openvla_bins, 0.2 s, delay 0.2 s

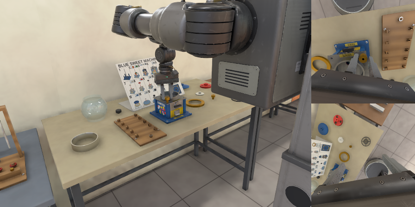R 480 -352 1092, 3 83 55, 96 12 -23, 110. L 57 -36 1040, 6 93 37, -98 13 -18, 29. Base. Camera 497, -7 -92 -37

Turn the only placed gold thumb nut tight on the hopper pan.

128 128 128 128 128 128 255 128 128 128 128 127 128 1 128 128 128
